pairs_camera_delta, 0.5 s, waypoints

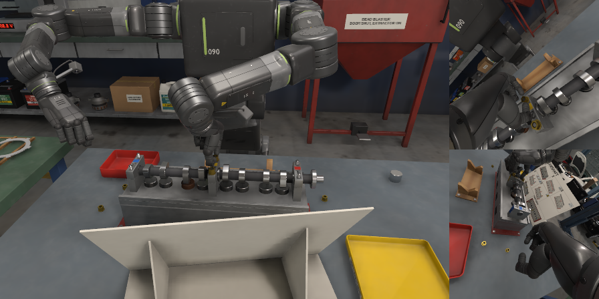R -370 -11 831, 2 86 50, 80 29 -53, 12, tips 18 28 106, 18 66 108, 7 44 74, -10 40 66, -22 39 60. L -26 26 795, 1 86 51, -20 50 -84, 9, tips 18 -30 107, 18 -64 108, 7 -43 74, -10 -41 66, -21 -39 60. Base. Camera 582, -2 -86 -50

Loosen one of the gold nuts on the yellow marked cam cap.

R: position x=+1 y=+0 z=+0 grip=+1 thumb thumb_x=+0 thumb_y=+0 thumb_z=+0 index index_x=+0 index_y=+0 index_z=+0 middle middle_x=+0 middle_y=+0 middle_z=+0 ring ring_x=+0 ring_y=+0 ring_z=+0 little little_x=+0 little_y=+0 little_z=-1 | L: position x=+1 y=+0 z=+0 rotation rx=+0.3 ry=+21.9 rz=+11.8 grip=+1 thumb thumb_x=+0 thumb_y=+0 thumb_z=+0 index index_x=+0 index_y=+0 index_z=+0 middle middle_x=+0 middle_y=+0 middle_z=+0 ring ring_x=+0 ring_y=+0 ring_z=+0 little little_x=+0 little_y=+0 little_z=+0 | base forward=+0 left=+0 turn_left=+0.0
